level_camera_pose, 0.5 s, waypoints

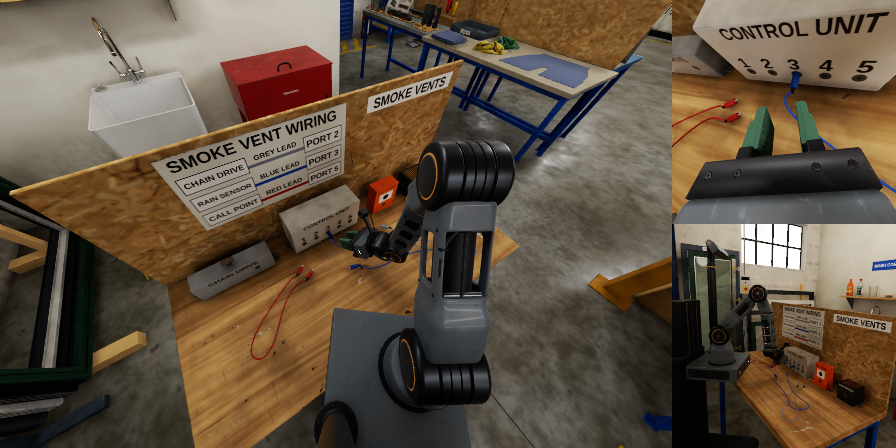R 40 651 400, -71 55 45, 61 14 78, 30. Base. Head 6 54. Camera 755, 0 81 58, 100 0 0
R510663350429555545561514578030 B500500500 E500500

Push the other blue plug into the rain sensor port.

R517664342417555508511502599030 E499500
